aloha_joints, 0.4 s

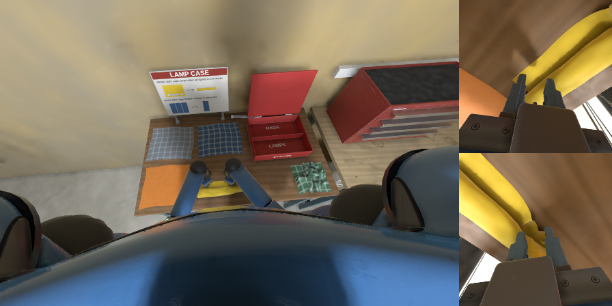R joints -31 -5 96 0 -91 -25, 353 -49 56, 0 0 -100, 84 -55 0, 29. L joints -22 -9 99 0 -90 -35, 359 106 55, 1 0 -100, -84 -55 0, 30. Torso joints 834. Base. Head -6 63. Camera 93 -6 920, 45 -5 -89, -10 -99 0
[-0.376, -0.155, 1.730, -0.001, -1.568, -0.613, 0.32, -0.549, -0.096, 1.675, 0.000, -1.580, -0.445, 0.31, 0.834, 0.000, 0.000, 0.000, -0.102, 1.098]

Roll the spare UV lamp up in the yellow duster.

[-0.370, -0.155, 1.722, -0.002, -1.561, -0.312, 0.35, -0.552, -0.095, 1.666, 0.000, -1.573, -0.135, 0.35, 0.834, 0.000, 0.000, 0.000, -0.102, 1.098]
